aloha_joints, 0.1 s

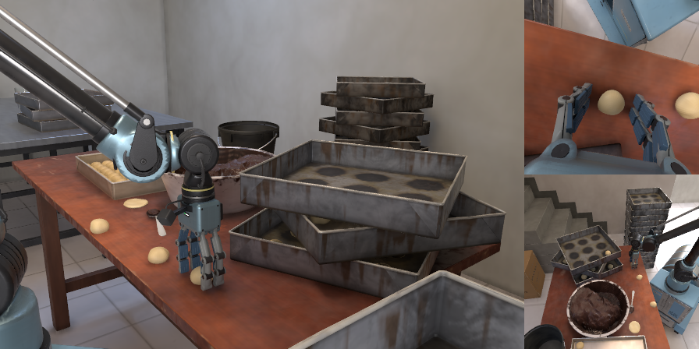R joints 68 -5 130 1 90 -23, 406 -367 23, 0 0 -100, 71 71 0, 78. Camera -457 -601 478, 95 12 -27, 13 -99 0
[1.190, -0.080, 2.276, 0.015, 1.569, -0.407, 0.65]

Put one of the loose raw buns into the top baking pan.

[1.189, -0.080, 2.276, 0.014, 1.569, -0.406, 0.32]
